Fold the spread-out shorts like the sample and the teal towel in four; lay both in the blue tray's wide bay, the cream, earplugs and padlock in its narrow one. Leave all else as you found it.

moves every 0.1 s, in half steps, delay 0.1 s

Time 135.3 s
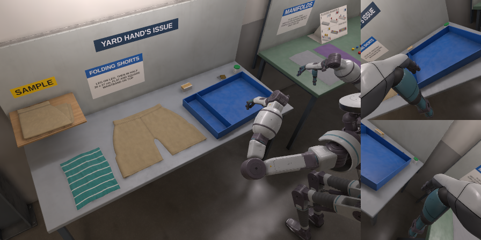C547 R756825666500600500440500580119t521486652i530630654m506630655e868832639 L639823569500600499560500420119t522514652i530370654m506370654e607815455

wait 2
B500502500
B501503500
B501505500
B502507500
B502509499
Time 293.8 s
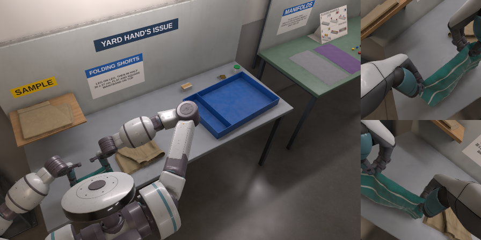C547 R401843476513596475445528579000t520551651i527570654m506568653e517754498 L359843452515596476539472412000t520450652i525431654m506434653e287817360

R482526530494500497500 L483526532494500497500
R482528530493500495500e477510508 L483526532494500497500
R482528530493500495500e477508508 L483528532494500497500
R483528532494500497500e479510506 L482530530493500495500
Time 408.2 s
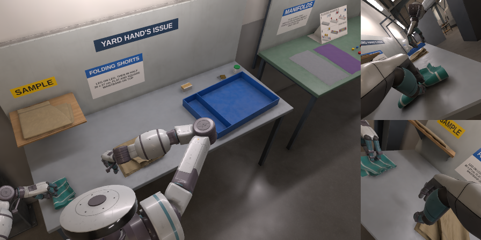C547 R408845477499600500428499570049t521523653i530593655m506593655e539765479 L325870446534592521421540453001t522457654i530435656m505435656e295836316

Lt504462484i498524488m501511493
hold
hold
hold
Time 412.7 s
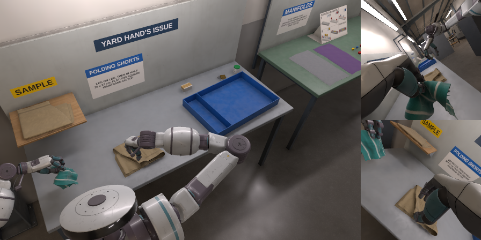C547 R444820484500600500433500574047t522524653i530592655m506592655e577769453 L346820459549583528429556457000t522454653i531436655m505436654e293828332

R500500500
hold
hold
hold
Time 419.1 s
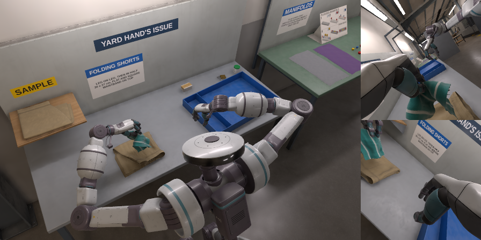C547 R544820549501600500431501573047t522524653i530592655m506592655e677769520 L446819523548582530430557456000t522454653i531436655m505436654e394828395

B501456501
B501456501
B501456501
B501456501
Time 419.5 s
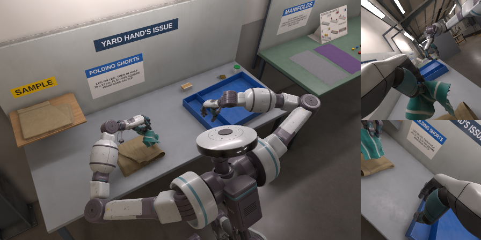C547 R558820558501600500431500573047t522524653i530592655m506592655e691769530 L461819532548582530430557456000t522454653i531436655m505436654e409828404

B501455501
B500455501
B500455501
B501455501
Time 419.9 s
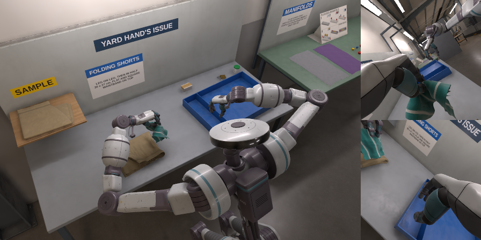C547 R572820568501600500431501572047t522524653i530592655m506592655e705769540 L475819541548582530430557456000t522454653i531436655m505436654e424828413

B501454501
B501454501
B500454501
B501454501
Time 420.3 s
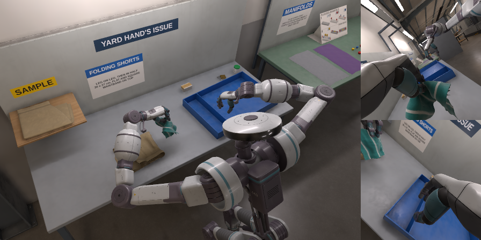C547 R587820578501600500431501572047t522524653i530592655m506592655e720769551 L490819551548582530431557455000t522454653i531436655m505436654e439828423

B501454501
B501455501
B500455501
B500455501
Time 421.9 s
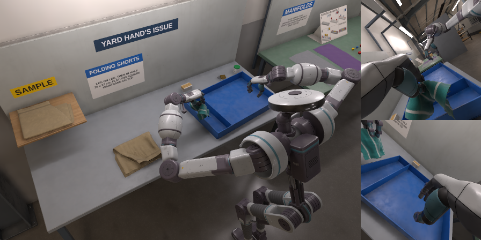C547 R645820618500600500430500571047t522524653i530592655m506592655e778769592 L548819590548582531431557455000t522454653i531436655m505436654e499828461

B500458501
B501458501
B501458501
B501459501
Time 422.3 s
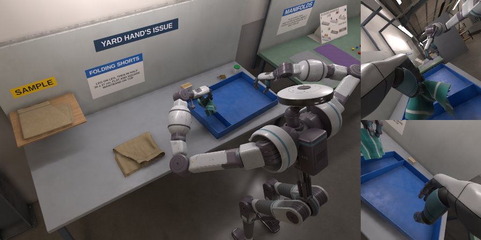C547 R658820628501600500430501571047t522524653i530592655m506592655e792769602 L562819599548582531431557454000t522454653i531436655m505436654e513828470

B500459501
B500460501
B500460501
B501461501
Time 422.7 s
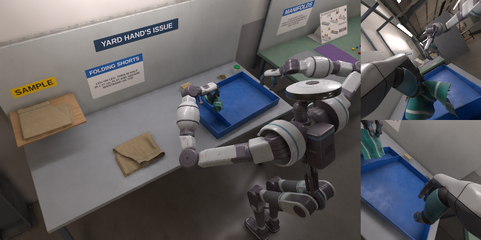C547 R671820637501600500430501571047t522524653i530592655m506592655e805769612 L575819608547582531431557454000t522454653i531436655m505436654e526828479

B501462501
B501463501
B500463501
B500464501
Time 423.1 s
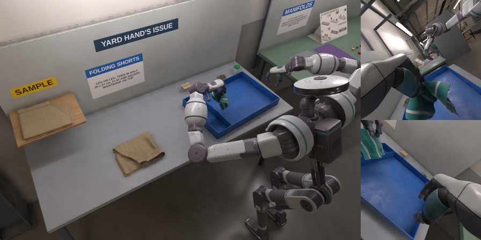C547 R684820646500600500429501571047t522524653i530592655m506592655e817769621 L587819617547583531431556454000t522454653i531436655m505436654e539828488

B500464500
B501465500
B501466501
B501467501
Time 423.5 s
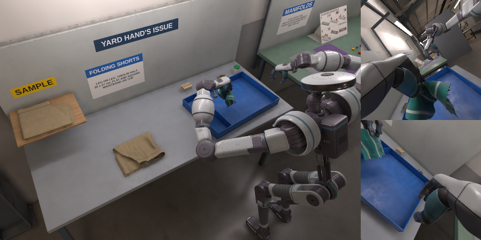C547 R695820654500600500429500571047t522524653i530592655m506592655e829769629 L599819625547582531431557454000t522454653i531436655m505436654e550828496

B500467501
B500468500
B500469501
B501470501
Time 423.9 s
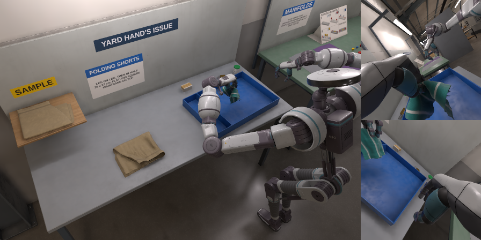C547 R705820662501600500429501571047t522524653i530592655m506592655e839769637 L609819632547582531432557454000t522454653i531436655m505436654e561828503

B501470501
B501471500
B500472500
B500473501
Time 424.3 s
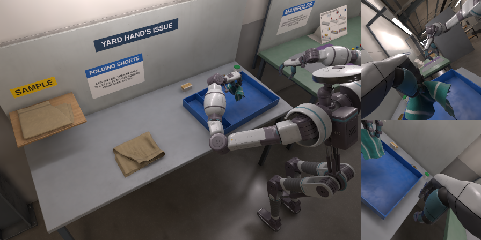C547 R715820669501600500429501570047t522524653i530592655m506592655e849769644 L618819639547582531432557454000t522454653i531436655m505436654e571828509

B500474501
B500475501
B500476500
B501477501
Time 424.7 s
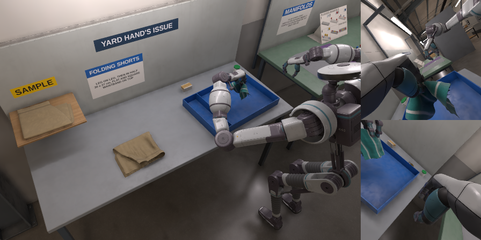C547 R723820674500600500429500570047t522524653i530592655m506592655e857769650 L627819644547583531432557454000t522454653i531436655m505436654e580828515

B501478500
B500479501
B500480500
B500481501
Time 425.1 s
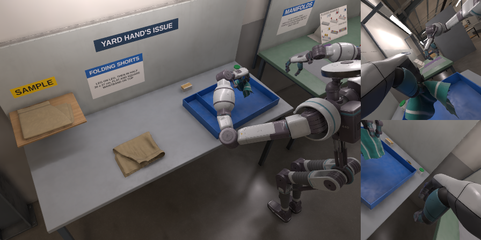C547 R730820680500600500429501570047t522524653i530592655m506592655e864769656 L634819650547583531432557454000t522454653i531436655m505436654e587828520

B501482500
B500483500
B500484500
B500485501
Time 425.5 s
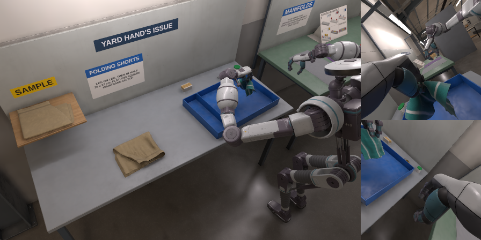C547 R736820684500600500429500570047t522524653i530592655m506592655e870769660 L640819654547583531432557453000t522454653i531436655m505436654e593828524

B500486501
B500488500
B500489500
B501489500
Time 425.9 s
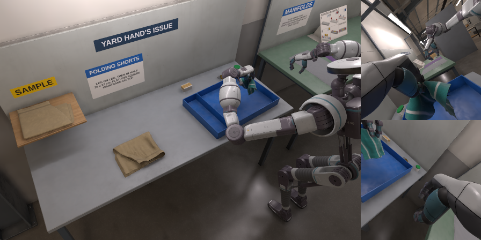C547 R741820687500600500429500570047t522524653i530592655m506592655e874769663 L644819657547583531432556453000t522454653i531436655m505436654e597828527

B501490500
B500491500
B500493500
B500494501
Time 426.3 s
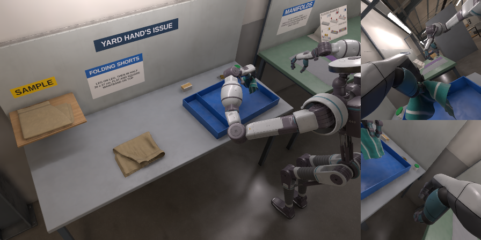C547 R744820690500600500429501570047t522524653i530592655m506592655e878769666 L648819659547583531432556453000t522454653i531436655m505436654e601828529

B500495500
B500496500
B500497500
hold
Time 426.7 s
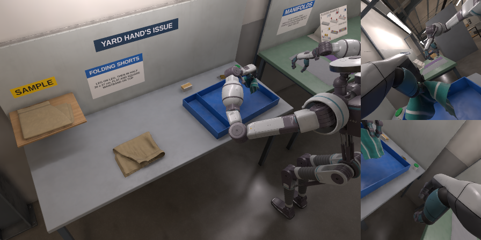C547 R745820691501600500429501570047t522524653i530592655m506592655e879769667 L649819660547582531432557453000t522454653i531436655m505436654e602828531

hold
hold
hold
hold
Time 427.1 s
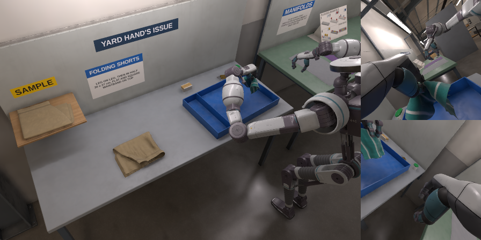C547 R746820691500600500429500570047t522524653i530592655m506592655e879769667 L649819660547582531432557453000t522454653i531436655m505436654e603828531

hold
hold
hold
hold
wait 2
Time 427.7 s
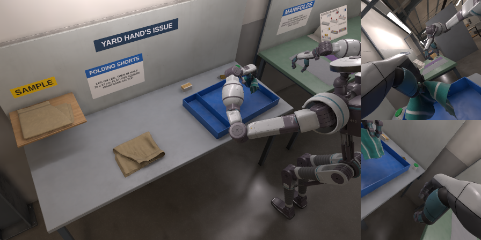C547 R745820691501600500429500570047t522524653i530592655m506592655e879769667 L649819660547582531432557453000t522454653i531436655m505436654e603828531

L518500513
L536500524
L550500533
L551500535
L552502536
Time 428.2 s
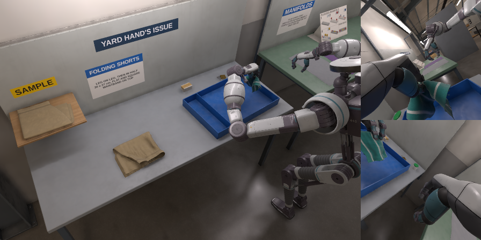C547 R745820691501600500429501570047t522524653i530592655m506592655e879769667 L655819664547583531432556453000t522454653i531436655m505436654e604829535

L554502538e508502539
L554502538
L554502538
L555502536
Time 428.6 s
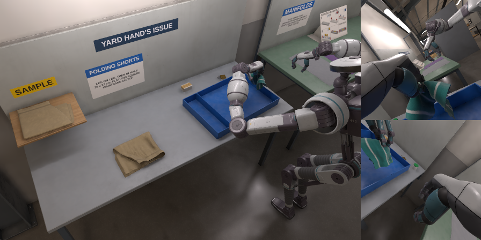C547 R745820691501600500429501570047t522524653i530592655m506592655e879769667 L665819672547583531432556453000t522454653i531436655m505436654e606830543

L556504538501498501500
L556504538
L556506538e515502543
L558508539e518504543
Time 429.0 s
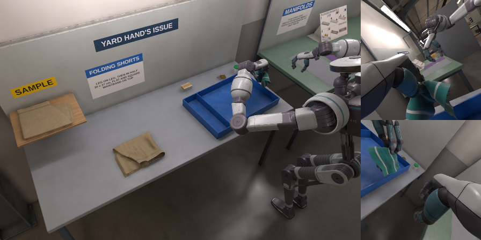C547 R746820691501600500429501570047t522524653i530592655m506592655e879769667 L676820679546583532432556453000t522454653i531436655m505436654e609832552

L559514541e521506543
L556520538e524512541
L550524533e521512535
L532528523
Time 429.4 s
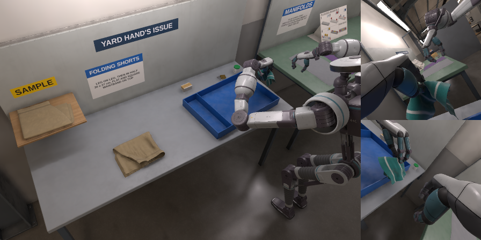C547 R746820691501600500429501570047t522524653i530592655m506592655e879768667 L688823687546583532432556453000t522454653i531436655m505436654e613832561

L516532512
L503544503
L497552497
L496556496
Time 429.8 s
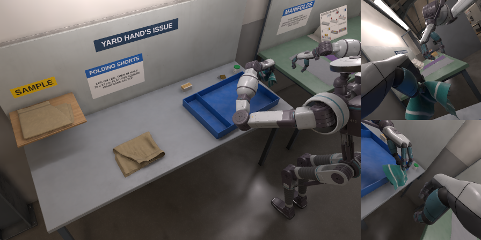C547 R746820691501600500429500570047t522524653i530592655m506592655e879769667 L692829691546583532432556453000t522454653i531436655m505436654e616836564

L492552494
L486546491e501516477
L476538486
L467530479
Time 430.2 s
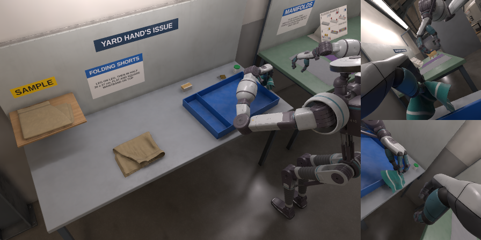C547 R746820691500600500429500570047t522524653i530592655m506592655e879769667 L691840689546583532432556453000t522454653i531436655m505436654e617841560

L461526473
L459524470
L457524471
L460520474
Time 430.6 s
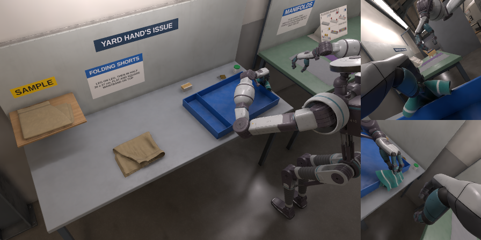C547 R746820691500600500429500570047t522524653i530592655m506592655e879769667 L684845685546583532432556453000t522454653i531436655m505436654e616843552

L461520476e489500467
L463516474e489496467
L461516473e490498466
L463516474e493500469
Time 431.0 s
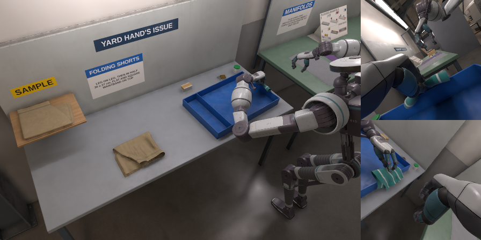C547 R746820691500600500429501570047t522524653i530592655m506592655e879769667 L676849679546583532432556453000t522454653i531436655m505436654e614844545

L464518476
L467518479499500501500
L470520479
L471522480497500503500
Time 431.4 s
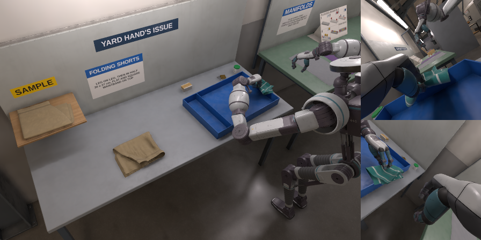C547 R746820691500600500429500570047t522524653i530592655m506592655e879769667 L669853674546583532432556453000t522454653i531436655m505436654e613844539

L471522480497500503500
L472522482497500503500
L475524485497500503500
L478522485498500504500
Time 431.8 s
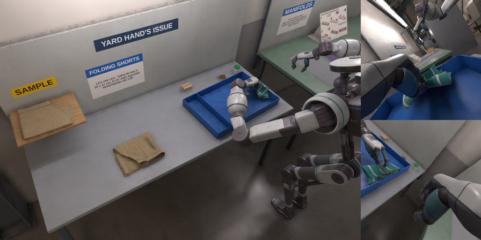C547 R746820691500600500429500570047t522524653i530592655m506592655e879769667 L663857670545584531431554452000t522454653i531436655m505436654e612844535

L479520486498500504500
L482518487497500506500
L485516489496500504500
L486512491497500506500e490486493
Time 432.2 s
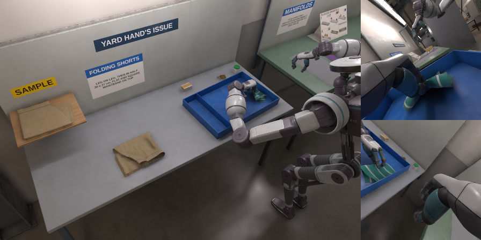C547 R746820691500600500429500570047t522524653i530592655m506592655e879769667 L659861667543585530430552451000t522454653i531436655m505436654e612844532

L488512492497500506500
L488510492495500507500
L488512492
L489510494497500506500
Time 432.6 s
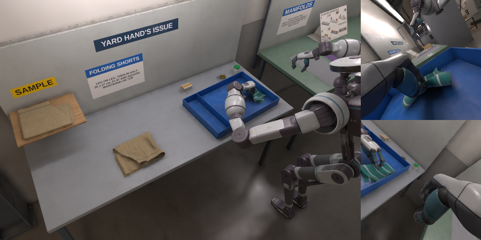C547 R746820691501600500429500570047t522524653i530592655m506592655e879768667 L656864666539588527428548450000t522454653i531436655m505436654e610842531

L492510494496500504500
L493508495496500504500
L493508495497500503500
hold
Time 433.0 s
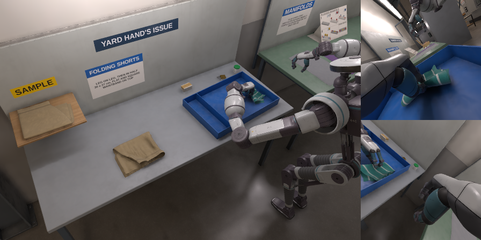C547 R746820691501600500429500570047t522524653i530592655m506592655e879768667 L654866664537589525427545449000t522454653i531436655m505436654e610841530

L499502499
hold
hold
L503502500495500510500
L504502502489500518500
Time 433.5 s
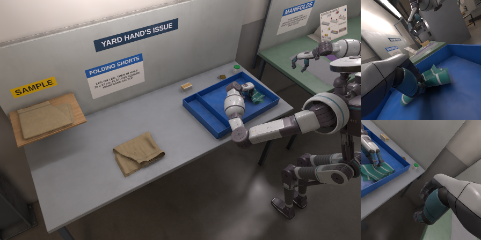C547 R746820691501600500429500570047t522524653i530592655m506592655e879768667 L654866664536590525426544449000t522454653i531436655m505436654e610841530

L506502503486500521500
L507502505485500519500
L506504503486500521500
L504502504486502521500t503465485
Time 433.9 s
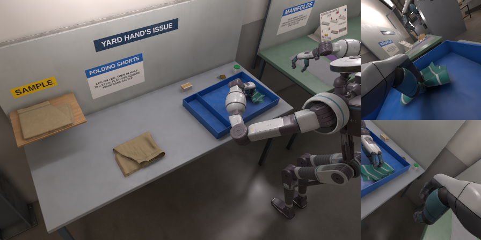C547 R746820691501600500429501570047t522524653i530592655m506592655e879768667 L654868664525595517422530445000t522454653i531436655m505436654e607836534

L501502501488500516500t502473489i498517492m501506496
L499500499491500514500t500486496i498506497m501501499
L496500496494500511500t499499499i498492500m501493500
L494498497494500511500t499498500i498497499m501497500
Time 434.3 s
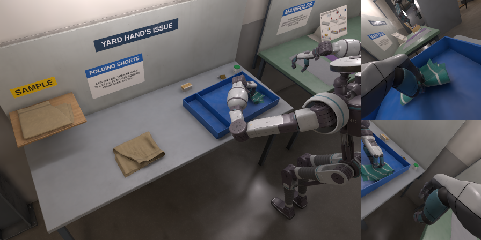C547 R746820691501600500429501570047t522524653i530592655m506592655e879768667 L654868664513599509419516444000t523454653i532435655m505435654e606832538

L497500497493500510500t499502500i499495499m500494500
L499498499491500511500
L499498499491500511500t499506500i499494499m500493501
L496498498494500511500t500502500i500498500m500499500
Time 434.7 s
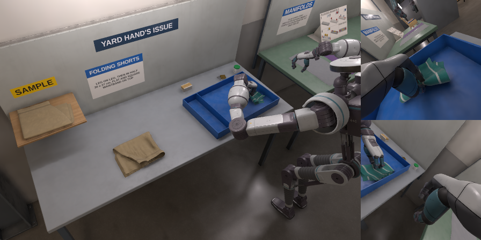C547 R745820691501600500429501570047t522524653i530592655m506592655e879768667 L653868663506600504418507443006t521455653i530429654m506428654e605829541

L497498497494500508500t500504500i500496500m500497500
L494498497i500499501m500499500
L494498497497500503500t500505500i500496500m500495500e494490503
L493500495t500502500i500499500m500499500e494490497
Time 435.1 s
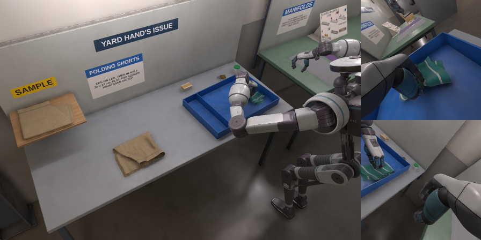C547 R746820691501600500429500570047t522524653i530592655m506592655e879768667 L652868663500600500418500443014t521459653i530425654m506425654e604827543

L494498497t500504500i500496500m500496500
L496498496t500501500i500499500m500499500
L497490497t500504500i500495500m500496500
L497476497t501501500i500499500m500499500
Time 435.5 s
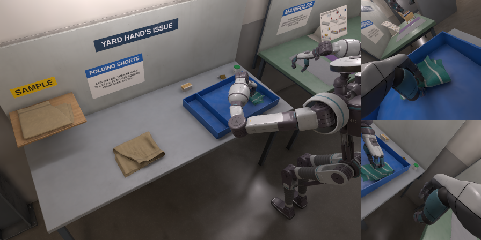C547 R746820691500600500429500570047t522524653i530592655m506592655e879768667 L651867662499600500418499443021t521463653i530421655m506421655e603826542

L499462499t501504500i500496500m500496500
L497458497t500501500i500499500m500499500
L496454498t500505500i500496500m500496500
L493452495t500501500i500499500m500499500
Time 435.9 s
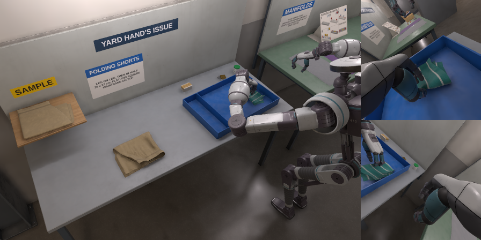C547 R746820691501600500429500570047t522524653i530592655m506592655e879769667 L650861661499600500418499443027t521466653i530418654m506418655e602824543

L492452494t500504500i500496500m500496500
L490456493t500501500i500499500m500499500
L492462494t500505500i500496500m500496500
L492468494t500507500i500494500m500493500
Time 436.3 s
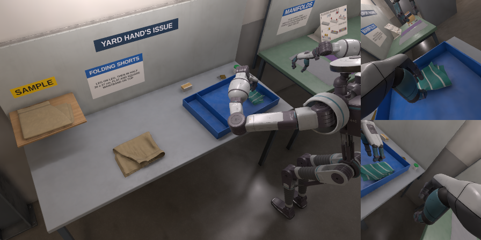C547 R746820691500600500429500570047t522524653i530592655m506592655e879769667 L649852660499600500418499443033t521469653i530415654m506415655e601820543

L494480497t500508500i500492500m500492500
hold
hold
hold
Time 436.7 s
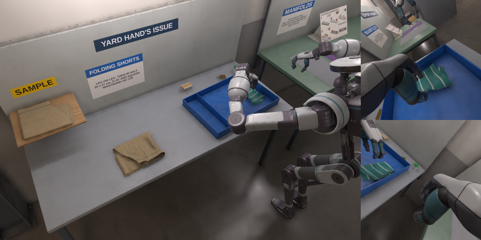C547 R746820691500600500429500570047t522524653i530592655m506592655e879769667 L648847659499600500418499443048t521476653i530408655m506407655e600818542

hold
L500500500501494499500t500502500i500499500m500499500e496494493
L501500501501488499500t500501500
L500500503500482500500t500503500i500497500m500497500
L500500503500480500500t500501500i500499500m500499500
